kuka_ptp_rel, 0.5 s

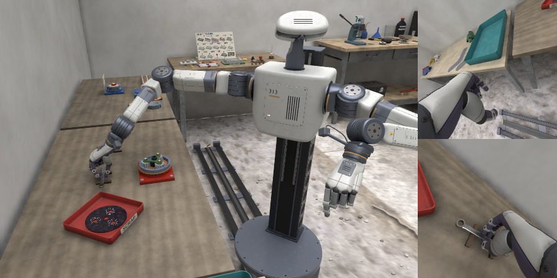R joints 97 74 -119 84 -124 53 -104, 559 -590 22, 0 0 -100, 67 -74 0, 8, tips 15 34 124, 24 57 126, 6 58 125, -10 42 57, -22 41 52. L joints 65 71 -56 126 65 -75 43, 497 274 163, 0 0 -100, -99 17 0, 32, tips 15 -14 124, 15 -79 126, 6 -43 74, -9 -40 66, -21 -39 60. Torso joints 610. Base. Camera 1263 345 705, -77 -47 -44, -52 86 -1

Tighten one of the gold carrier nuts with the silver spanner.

R: PTP_REL {A1 6.09, A2 5.09, A3 4.52, A4 12.43, A5 -0.25, A6 10.33, A7 -3.48}
R: GRIP(0.0)
R: SET_ring({ring_x 0.1, ring_y 0.6, ring_z -1.1})
L: PTP_REL {A1 0.02, A2 -0.08, A3 -0.01, A4 -0.06, A5 -0.01, A6 -0.04, A7 -0.01}
L: GRIP(32.1)
